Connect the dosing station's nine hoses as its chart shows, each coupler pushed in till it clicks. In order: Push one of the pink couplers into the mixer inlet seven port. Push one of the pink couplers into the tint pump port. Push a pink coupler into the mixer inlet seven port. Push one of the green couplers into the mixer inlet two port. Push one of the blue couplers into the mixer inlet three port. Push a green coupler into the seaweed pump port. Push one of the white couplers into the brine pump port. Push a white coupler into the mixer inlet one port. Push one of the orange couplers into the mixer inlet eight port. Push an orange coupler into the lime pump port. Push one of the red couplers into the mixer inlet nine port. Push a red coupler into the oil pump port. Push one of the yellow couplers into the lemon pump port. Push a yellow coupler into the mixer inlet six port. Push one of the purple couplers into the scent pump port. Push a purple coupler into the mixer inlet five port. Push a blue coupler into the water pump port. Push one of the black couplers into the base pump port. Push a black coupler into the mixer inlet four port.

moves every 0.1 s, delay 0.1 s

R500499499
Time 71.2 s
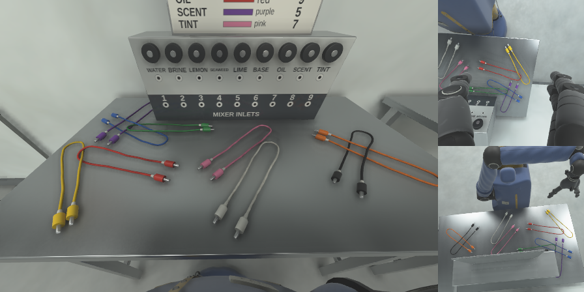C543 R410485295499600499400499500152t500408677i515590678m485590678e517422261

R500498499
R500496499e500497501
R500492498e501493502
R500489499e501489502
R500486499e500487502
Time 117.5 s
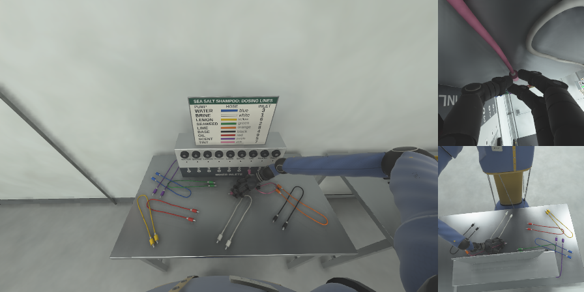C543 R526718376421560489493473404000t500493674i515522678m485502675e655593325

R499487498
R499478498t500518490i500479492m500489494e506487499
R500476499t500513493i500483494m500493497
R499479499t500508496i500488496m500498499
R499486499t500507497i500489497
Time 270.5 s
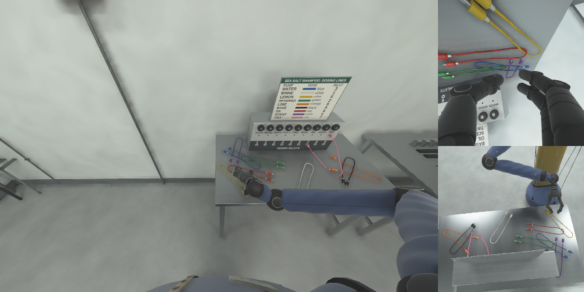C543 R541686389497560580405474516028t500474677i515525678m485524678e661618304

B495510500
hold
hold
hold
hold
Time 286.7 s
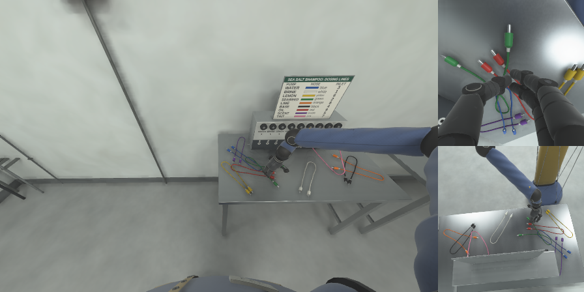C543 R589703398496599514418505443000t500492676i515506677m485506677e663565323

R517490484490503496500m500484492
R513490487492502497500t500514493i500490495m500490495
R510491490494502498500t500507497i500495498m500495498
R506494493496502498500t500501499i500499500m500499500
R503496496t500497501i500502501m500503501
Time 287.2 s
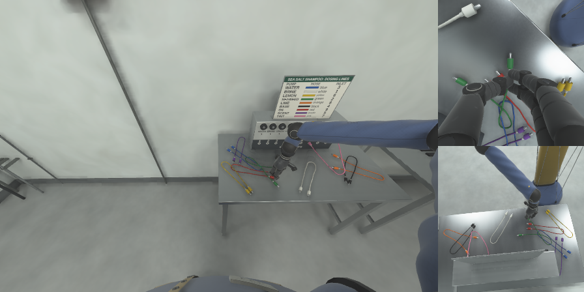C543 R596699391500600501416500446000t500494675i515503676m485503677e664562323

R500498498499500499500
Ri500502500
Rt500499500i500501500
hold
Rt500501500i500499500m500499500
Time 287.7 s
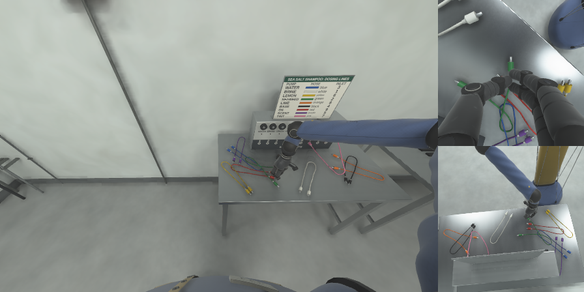C543 R597698390501600499416500446000t500491675i515505677m485506678e663561324

Rt500511495i500492496m500491496
R499499499t500520489i500484492m500484492
Rm500484492
Rt500512494i500490496m500490496
Rt500505497i500496498m500495498
Rt500499500i500501500m500501500
Rt500496501i500503501m500503501
R499503499t500495501i500505501m500505501
R499509499499500500500t500488502i500513502m500513502
R498513499t500484501i500518501m500518501
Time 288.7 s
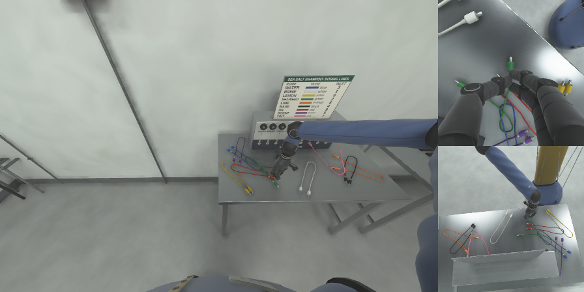C543 R597700390501600499416500446000t500489675i515507677m485507678e662563325

R498513499t500486501i500517501m500517500
R499508499m500510500
Ri500505500
Ri500501500
hold
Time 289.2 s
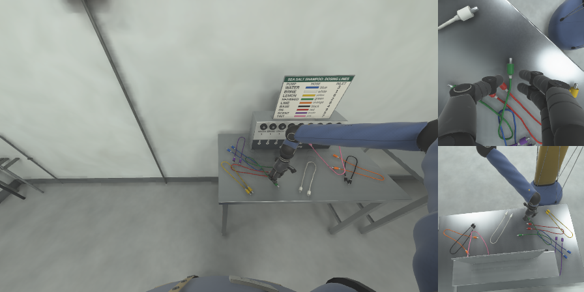C543 R597705390501600498416500446029t500473676i515525678m485524678e661565325

Rt500501500i500499500
R499504499502501501500
R500511499504503503500
R501518498505504504500
R501521497506504505500e511512485
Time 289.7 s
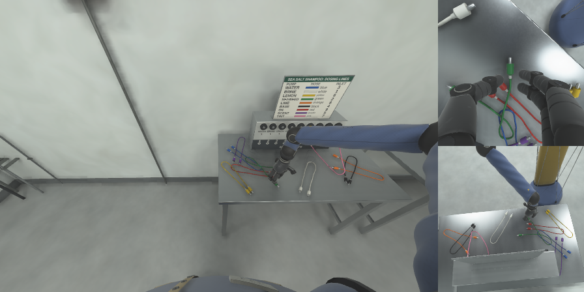C543 R597707390499600501415500448028t500474676i515525678m485525678e663567323

R501521497506503505500
R500518498505502503500
R500513499503501502500
R499508499
R499503499
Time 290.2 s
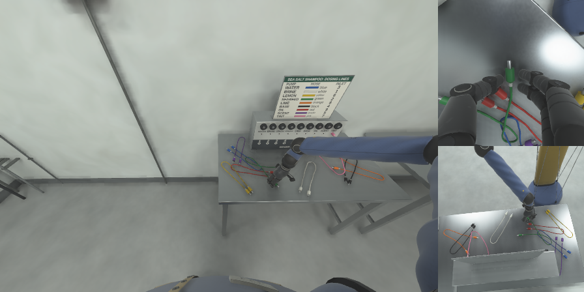C543 R597718390493599508412498452028t500474676i515524678m485525678e666572319

Rt500501500i500499500m500498499
Rt500505500i500496500m500494499
Rm500495500
Rm500496500
Rt500504500i500497500m500496500
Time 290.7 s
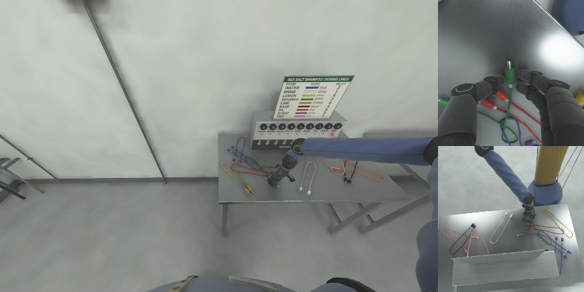C543 R598718391493599509412498452021t500477676i515522677m485521678e667573319

Rt500504500i500497501m500495500
Rt500504500i500497501
Rt500504500i500497501m500496500
Rt500499500i500496501m500499500
R500503499t500499500
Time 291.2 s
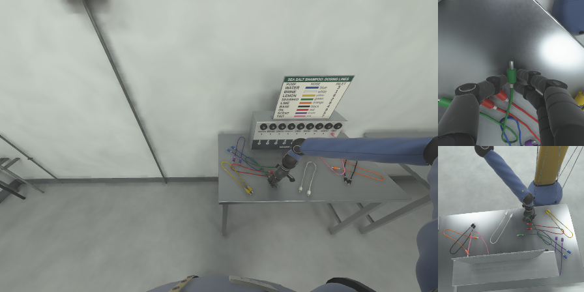C543 R598718391493599509412498452013t500481677i515520678m485516678e667573319

Rt500501500i500499500m500499500
Rt500512496i500493498m500491497
Rt500522491i500485494m500484493
Rt500527487i500480492m500479491
hold
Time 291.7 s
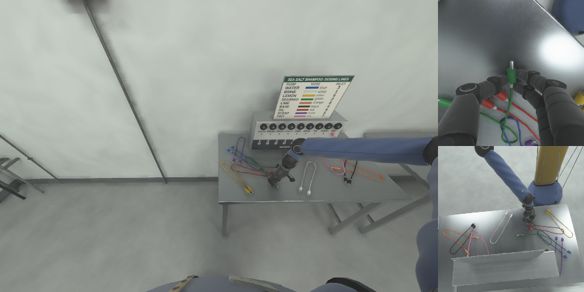C543 R598718391492599508412497452010t500483676i515518677m485514678e666573319

hold
hold
Rm500480491
hold
R500500498
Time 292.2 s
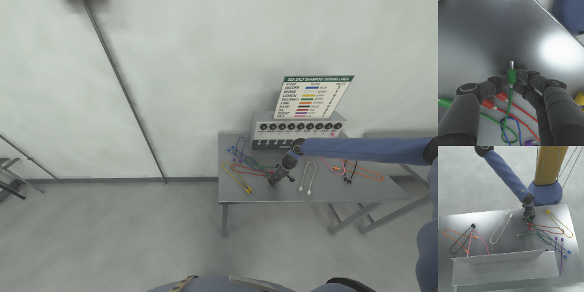C543 R598718391493599509412498452009t500484676i515518677m485514678e666573319

R500496498
R500490499
R499483499
R498482498
R499485498
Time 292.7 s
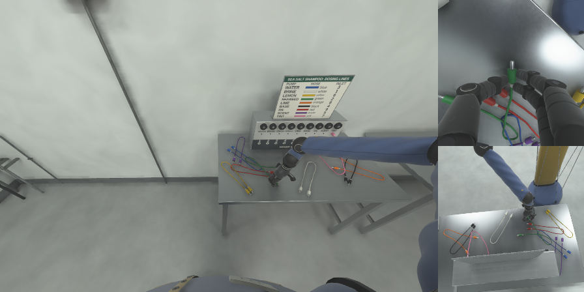C543 R597714390493599509412498452009t500484676i515518677m485514678e668570317

R499491499
hold
R499498500
hold
hold
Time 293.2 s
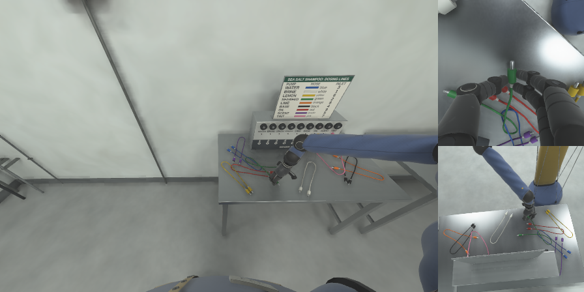C543 R597711390493599509412498452009t500484676i515518677m485514678e668570316

R499498498
hold
hold
hold
hold
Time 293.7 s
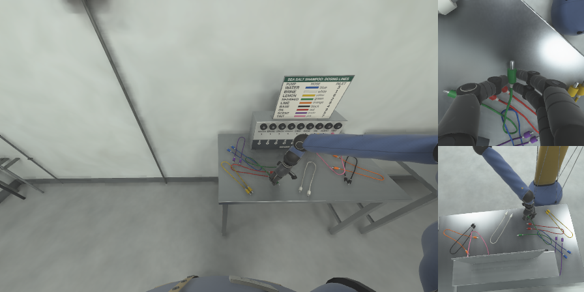C543 R597711390493599509412498452009t500484676i515518677m485514678e668570316

hold
R502498507500497499500
R506497516499492499500e492496511
R510496525498487499500e487495517
R512495531498484498500e484495520
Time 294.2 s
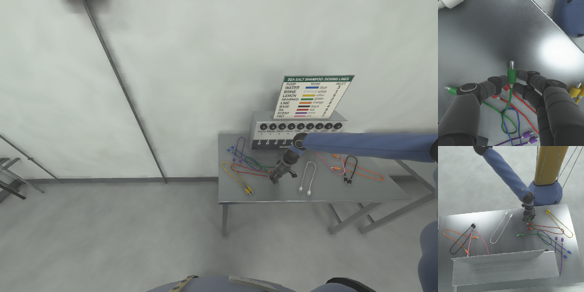C543 R600711395493599507417498445009t500484676i515518677m485514678e665568321

R512496533499483498500e481496523
R512496534499483498500
R513497533499483497500
R513499532499483497500
R512500533500483497500
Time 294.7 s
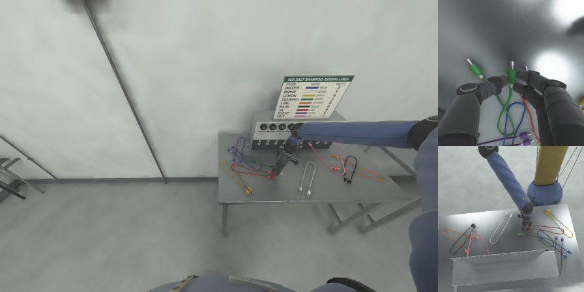C543 R607711413495600502439498421009t500484676i515518677m485514678e655566332

R513501533500483497500
R513502532500483497500
R512503533500483497500e467503527
R512504532500483497500e465503526
R511503530501484497500
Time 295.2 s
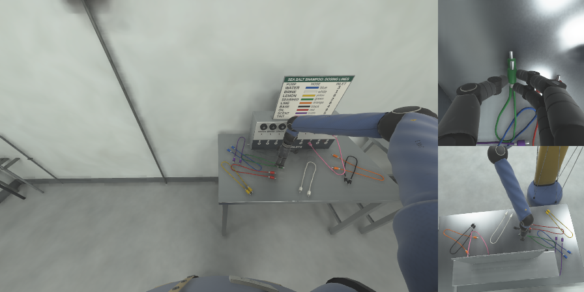C543 R615713432498600499467499406009t500484676i515518677m485514678e640566345

R509503522501488497500
R505502514501490498500
R502500506501486498500e489512507
R501498501500480499500e494510502
R500498499500470500500
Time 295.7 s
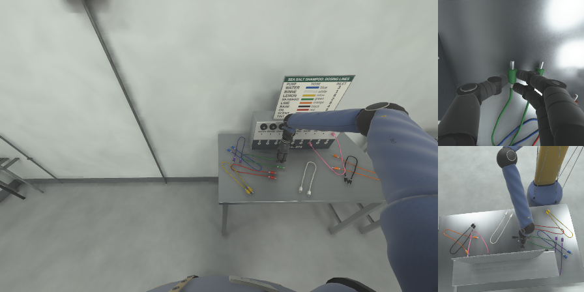C543 R619715441501600500490500400009t500484676i515518677m485514678e633568349

R499498499500461500500
R498498500500458499500
R498498499499457499500
R499497499499456500500
R500498498499458500500
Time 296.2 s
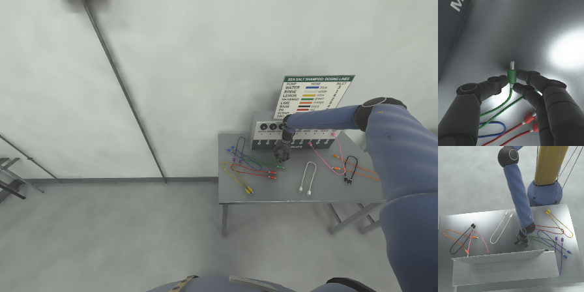C543 R619714441502600500557499418009t500484676i515518677m485514678e630563352

R500498498500466500500
R499498499500477500500e497508502
R499498499500497500500e505524497
R499499498500516500500e508529492
R499499498501532500500
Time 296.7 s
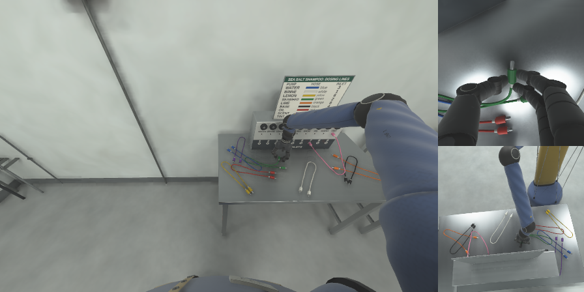C543 R619714441502600500589498454009t500484676i515518677m485514678e630562352

R499498498501542500500
R498498499501545500500
R499498499501544500500
R499499498501536500500
R499499499500526500500
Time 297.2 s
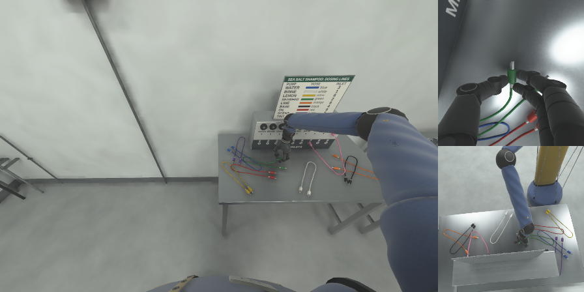C543 R619715441502600500535500406009t500484676i515518677m485514678e635572348

R498501498500514500500
R498502499
R499505499
R499506499
R499506499
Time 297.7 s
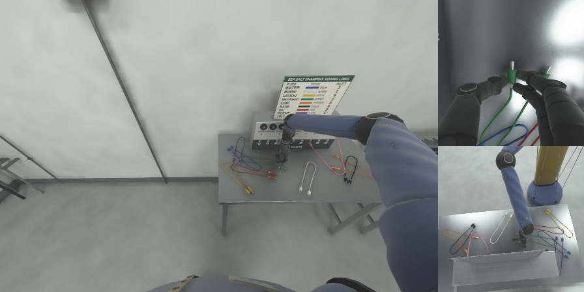C543 R619717441502600500511500401009t500484676i515518677m485514678e634576347

R499503499t500524488
R499500498t500517492i500487495m500487494
Rt500502498i500498499m500500498
Rt500491500i500506500m500509500
Rt500490501i500507501m500510501
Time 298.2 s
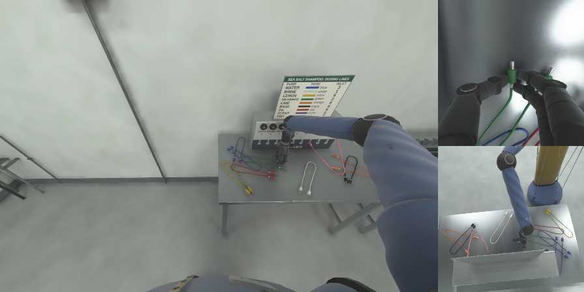C543 R619719441502600500511500401010t500483676i515518677m485515677e634577347

Rt500490501i500507501m500510501
R499498499t500495501i500503501m500505501
Rm500503500
R499497499500501500500
R499490499499504501500i500499500
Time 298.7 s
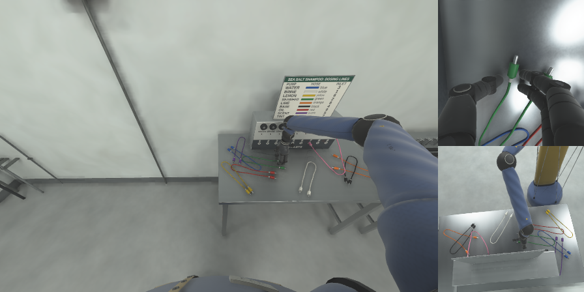C543 R619719441502600500511500401029t500473677i515525678m485525678e634577347

R499482499499509502500t500501500m500499500
R499478499499513503500
R500479498499516504500
R500483498499518505500
R500489498499517505500
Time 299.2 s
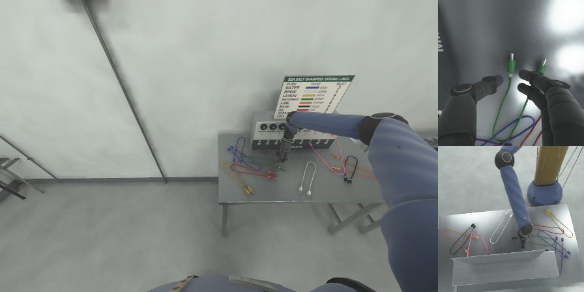C543 R619710441496600499489499401028t500473677i515524678m485525678e639574345

R499494499499510503500
R499497499499504501500
hold
hold
R499495498500507502500
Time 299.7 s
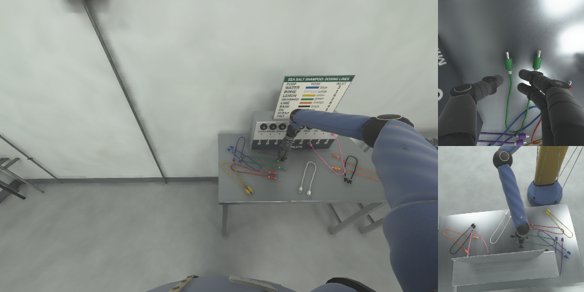C543 R619708441492600498476496403028t500474677i515524678m485525678e639575344

R500493498500515504500
R501494498501518505500
R500495498501518505500
R499496498501518505500
R499496498501518505500
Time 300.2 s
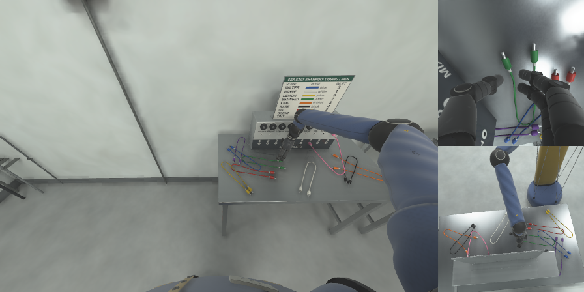C543 R619706441486599502453495412028t500474677i515524678m485525678e644577340

R499496498502518505500
R499497497502518505500
R499497498503518505500
R499498498503518505500
R499498497503518504500
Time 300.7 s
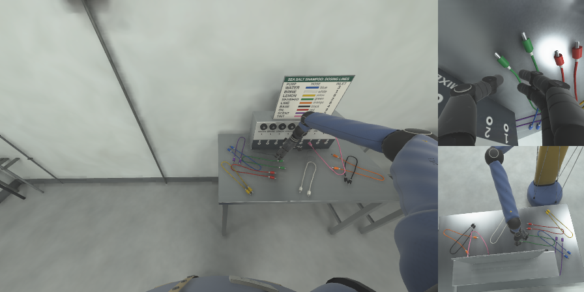C543 R619705441479597511427492433028t500474677i515524678m485525678e653581331

R499497497503518504500e513507484
R499497498504518504500
R499498498504518504500
R499498497504518504500
R499497497505518503500
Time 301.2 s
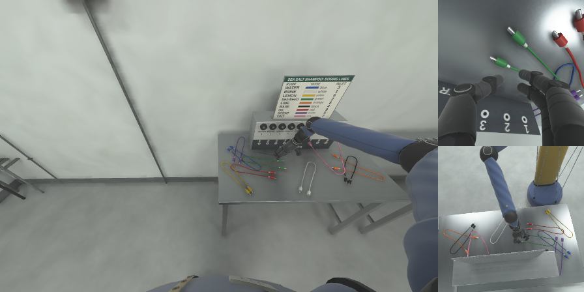C543 R619705441478595524409489461028t500474677i515524678m485525678e661585321

R499498498505518503500
R498498498505518503500
R498497498505518502500
R498497497505518502500
R498498498505518502500e505506490
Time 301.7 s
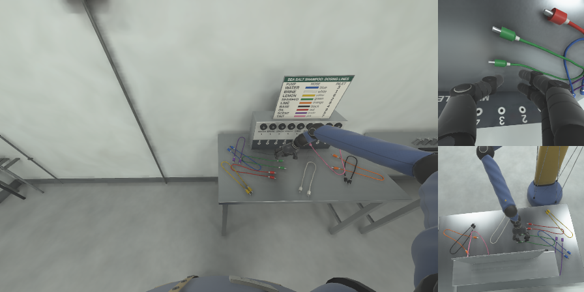C543 R619704440484591538401486493028t500474677i515524678m485525678e667589311

R498498498506518501500
R497497498506518500500
R497498497505518500500
R498498498505518500500
R498498499506518500500
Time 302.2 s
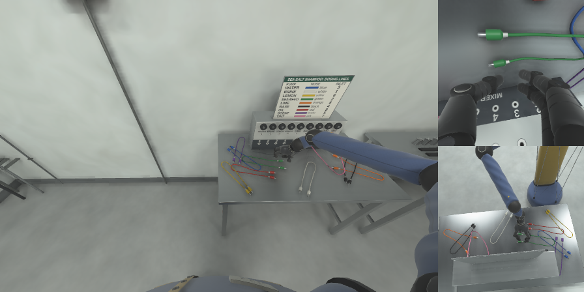C543 R619704440498587549405483525028t500474677i515524678m485524678e670592307

R497498498506518499500
R497497498505518498500e493508506
R497497499505518498500
R497498499505518498500
R497499498505518498500
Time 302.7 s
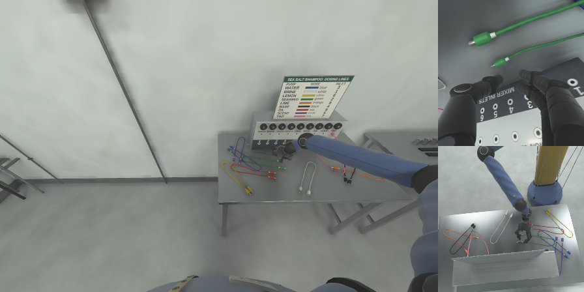C543 R619703440517582555418480554028t500474677i515524678m485524678e667596308

R497497499505518497500
R498497499504518496500
R497498499504518496500e477517519
R497498500504519496500
R497498500504519496500
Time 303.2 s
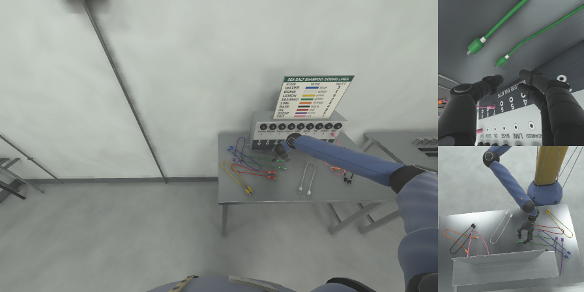C543 R619703440539576552440478577028t500474677i515524678m485524678e659604314

R496498500503519496500
R497498500502518495500
R497498500502515495500e463523521
R498499499501512496500
R498497500501511496500e467525511
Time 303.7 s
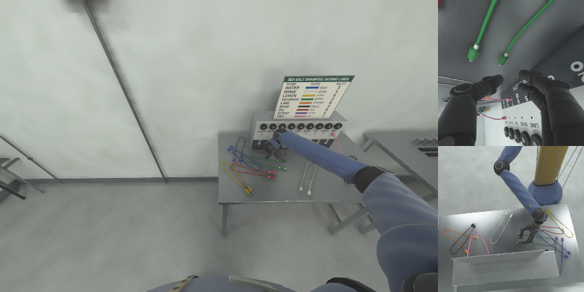C543 R619703440558570541466475591028t500474677i515524678m485524678e643617324

R496498501501510497500e463541500
R495500500501508497500e463553487
R498501497500508497500e467550484
R500500495500508497500
R498499496501507496500e483515497
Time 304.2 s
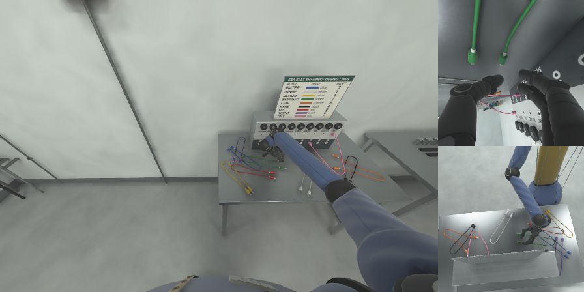C543 R619703440567568530482475595028t500474677i515524678m485524678e620644320

R497498498502506496500e489507501
R497499499501510496500e485507504
R498500500501514495500
R496502499501514495500e483499511
R496501500501511496500e490495511
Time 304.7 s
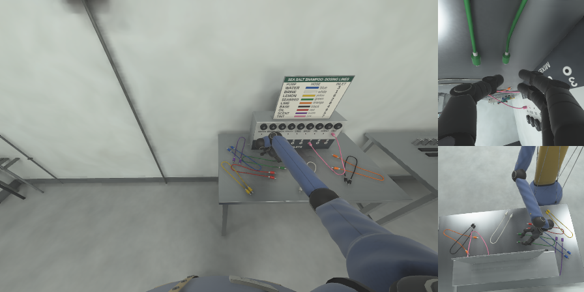C543 R619705440576563517500475597028t500474677i515524678m485524678e609650321

R498499499501507497500e495494509
hold
hold
R499498499
Rt500502500i500498500m500499500
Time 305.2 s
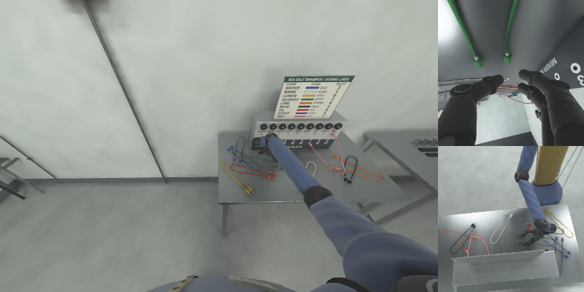C543 R619705440579560510508474596028t500474677i515524678m485524678e608650322

R500503500500502500500t500503499i500498499
R502510500500506501500t500501500i500499500
R503516501500510501500t500503499i500498499m500498499
R504520502500512501500t500507498i500494499m500495499
R504519502500510501500t500500501i500500501m500500501
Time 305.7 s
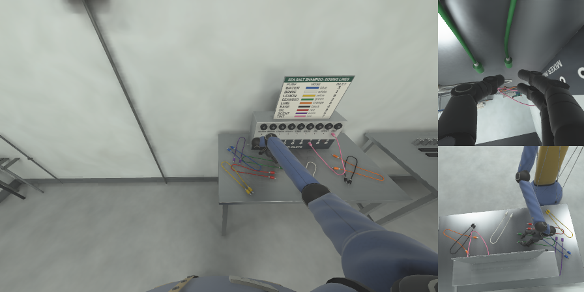C543 R620710440579561503516474595024t500476676i515523678m485523678e605648326

R503516501501507501500t500503500i500498500m500497500
R501511499t500497502i500502501m500501501
R500507498t500498500
R499503498500500500500
hold
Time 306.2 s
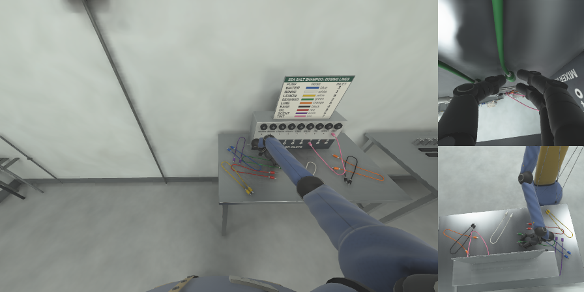C543 R622718441579561494527474593020t500479676i515521678m485521678e601643331

Rt500497501i500501500
Rt500496501
Rt500496502
hold
Rt500497502i500499500m500498500
Rt500503501i500496500m500495500
R500501498
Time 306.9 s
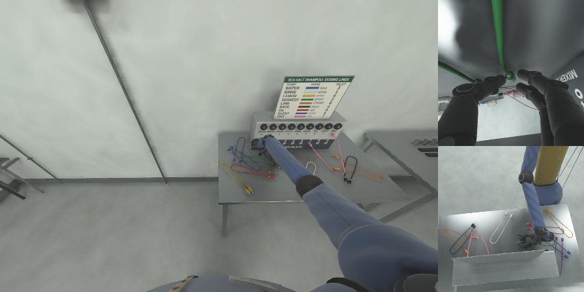C543 R622718442579561494527474593020t500478676i515522678m485521678e601643333

Rt500504500i500495500m500494500
Rt500505500i500495500m500494500
Rt500505500i500495500m500496500
R500502497i500494500
Rt500501500i500498500
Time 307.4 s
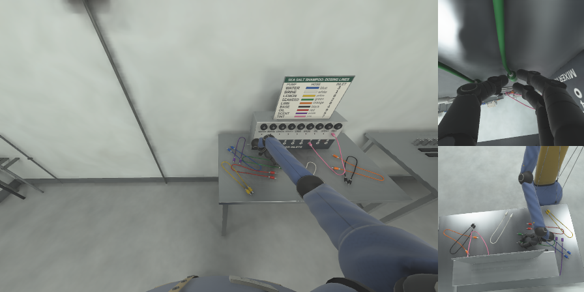C543 R622718442579561495527473592009t500484677i515520679m485513678e601643332

Rt500506497i500493498m500494498
Rt500512495i500489496m500490496
Rt500512494i500488495m500490496
Rt500517491i500481492m500488494
Rt500520489i500476490m500488494
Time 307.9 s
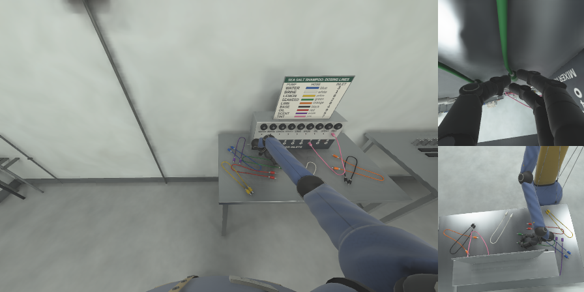C543 R623718442579561495527473592001t500489675i515520678m485505675e602643332

R500498497
R500493497i500475490
R500485498
R498476499t500516492i500478491m500494497e497499502
R498475498t500510496i500482494m500498500e496499502
